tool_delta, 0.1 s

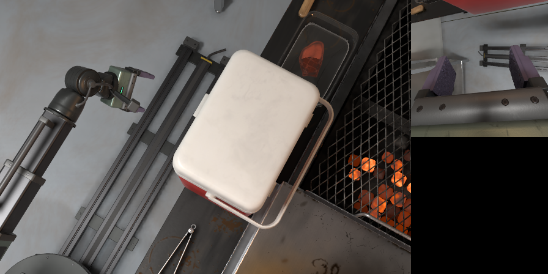R -171 1310 430, 68 73 10, -30 40 -86, 80. Camera 1604, 0 97 23, 100 0 0

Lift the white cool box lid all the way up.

R530482511509510523500
